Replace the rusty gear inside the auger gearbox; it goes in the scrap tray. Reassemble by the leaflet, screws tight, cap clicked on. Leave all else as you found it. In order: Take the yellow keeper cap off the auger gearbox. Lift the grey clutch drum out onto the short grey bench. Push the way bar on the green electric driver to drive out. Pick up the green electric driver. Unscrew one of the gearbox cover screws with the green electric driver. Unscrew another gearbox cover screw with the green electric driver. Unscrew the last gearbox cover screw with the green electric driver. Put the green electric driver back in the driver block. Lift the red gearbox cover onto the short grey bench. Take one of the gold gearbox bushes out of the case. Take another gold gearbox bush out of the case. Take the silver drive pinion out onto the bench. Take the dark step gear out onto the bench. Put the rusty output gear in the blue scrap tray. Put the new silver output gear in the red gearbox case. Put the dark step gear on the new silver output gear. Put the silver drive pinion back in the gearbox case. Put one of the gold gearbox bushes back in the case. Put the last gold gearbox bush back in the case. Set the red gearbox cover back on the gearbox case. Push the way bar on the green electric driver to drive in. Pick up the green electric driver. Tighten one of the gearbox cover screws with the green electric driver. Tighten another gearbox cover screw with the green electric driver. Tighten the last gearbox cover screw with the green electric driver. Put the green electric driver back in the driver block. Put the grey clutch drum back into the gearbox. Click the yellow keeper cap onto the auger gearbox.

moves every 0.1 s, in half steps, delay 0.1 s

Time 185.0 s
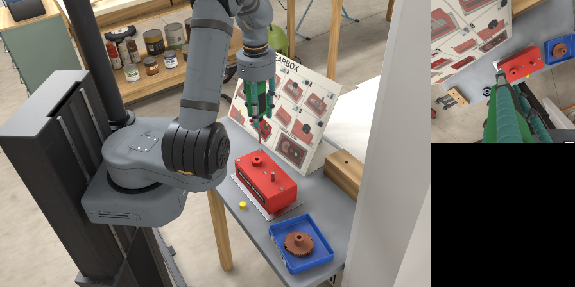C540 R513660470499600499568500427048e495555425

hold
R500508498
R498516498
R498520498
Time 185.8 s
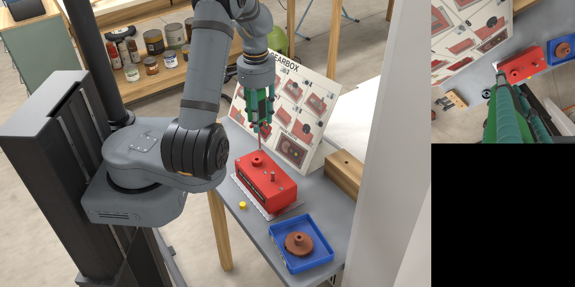C540 R512666470499600499568500427048e495557427

R500508498
hold
hold
hold
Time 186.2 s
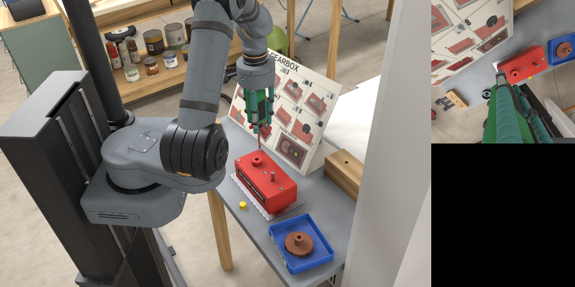C540 R512666470499600500568500426048e496558427

hold
hold
hold
hold
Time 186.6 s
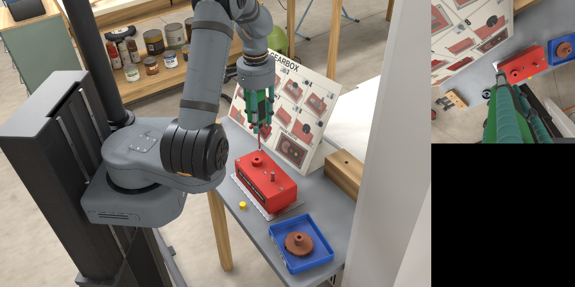C540 R512666470499600500568500426048e496558427

R502508498
hold
R502510498
hold
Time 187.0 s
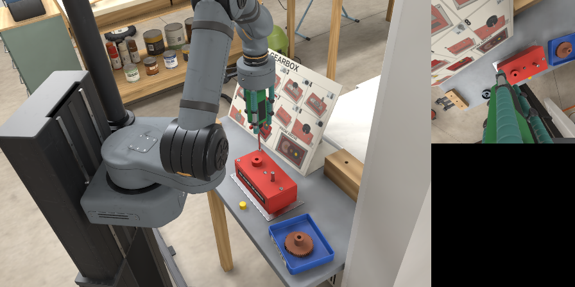C540 R512666470499600500568501427048e496558427

hold
hold
hold
R500510500
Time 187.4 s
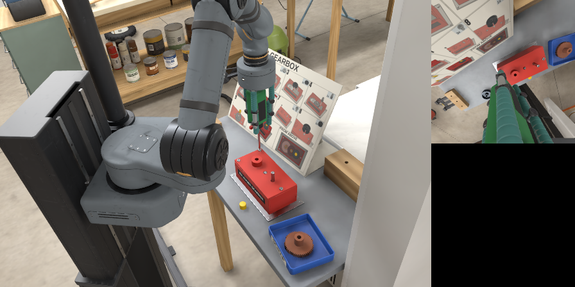C540 R512666470499600500568501426048e496558427

hold
hold
R502510498
hold
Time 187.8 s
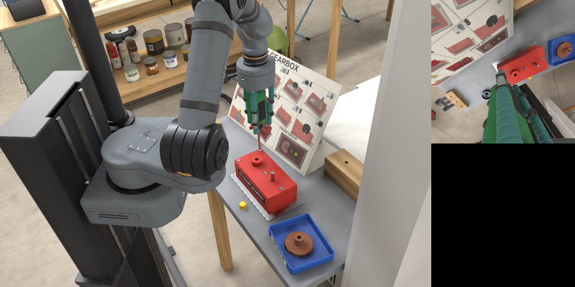C540 R512666470499600499568500426048e496558427

hold
hold
R500510500
hold
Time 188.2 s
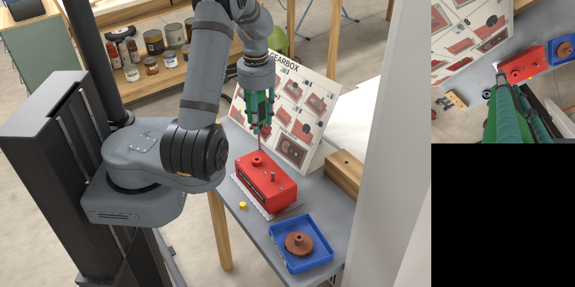C540 R512667470499600500568501426048e496558427

hold
R502510498
hold
hold
